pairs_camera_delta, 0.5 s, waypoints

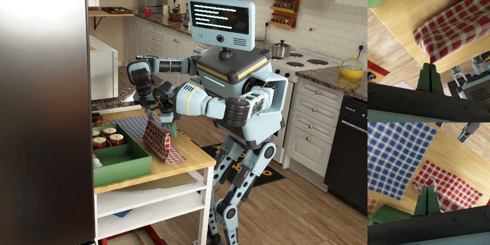R -158 -35 1887, 19 84 51, 94 0 -35, 2. L -42 48 1705, 19 84 51, 20 -55 81, 2. Base. Camera 848, 6 -92 -39

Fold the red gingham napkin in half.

R: position x=-32 y=-19 z=-28 rotation rx=+1.6 ry=+1.1 rz=-2.4 grip=-2 | L: position x=-31 y=-17 z=-28 rotation rx=+1.2 ry=+1.0 rz=-2.1 grip=-2 | base forward=+0 left=+0 turn_left=+0.0
